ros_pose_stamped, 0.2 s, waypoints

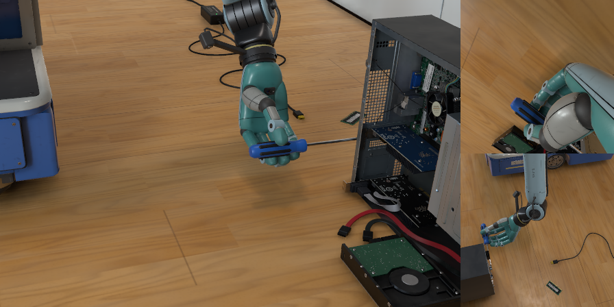R 436 613 92, 98 4 -19, -18 -8 -98, 19, tips 18 38 148, 25 74 149, 4 74 149, -15 71 145, -33 71 130. Camera 1283 236 573, -83 29 -47, 32 95 3
pose: {position: {x: 0.4364, y: 0.6133, z: 0.0916}, orientation: {x: -0.575, y: 0.512, z: -0.458, w: 0.444}}
gripper: {position: 0.0186}
thumb: {thumb_x: 0.0181, thumb_y: 0.0377, thumb_z: 0.1479}
index: {index_x: 0.0255, index_y: 0.0745, index_z: 0.1495}
middle: {middle_x: 0.0042, middle_y: 0.0736, middle_z: 0.1494}
ring: {ring_x: -0.0152, ring_y: 0.0708, ring_z: 0.1445}
little: {little_x: -0.0326, little_y: 0.0712, little_z: 0.1299}

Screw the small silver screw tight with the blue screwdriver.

pose: {position: {x: 0.4364, y: 0.6143, z: 0.0921}, orientation: {x: -0.602, y: 0.541, z: -0.420, w: 0.412}}
gripper: {position: 0.0029}
thumb: {thumb_x: 0.0175, thumb_y: 0.0519, thumb_z: 0.1439}
index: {index_x: 0.0253, index_y: 0.0670, index_z: 0.1473}
middle: {middle_x: 0.0047, middle_y: 0.0679, middle_z: 0.1477}
ring: {ring_x: -0.0145, ring_y: 0.0693, ring_z: 0.1442}
little: {little_x: -0.0324, little_y: 0.0721, little_z: 0.1299}
